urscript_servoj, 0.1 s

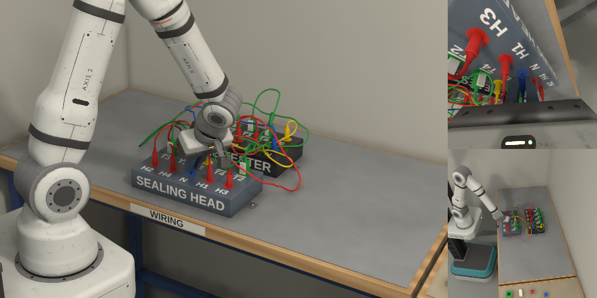R joints 13 15 135 54 43 -132, 443 39 81, 15 54 -83, -96 27 1, 11. Torso joints 481. Base. Camera -534 -1001 805, 65 63 -43, 70 -71 2
servoj([0.2278, 0.2669, 2.3489, 0.9482, 0.7551, -2.3067])
rq_move(229)
set_torso([0.481])
set_base([0.000, 0.000, 0.0000])

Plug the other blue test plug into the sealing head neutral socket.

servoj([0.2268, 0.2757, 2.3499, 0.9533, 0.7481, -2.3144])
rq_move(254)
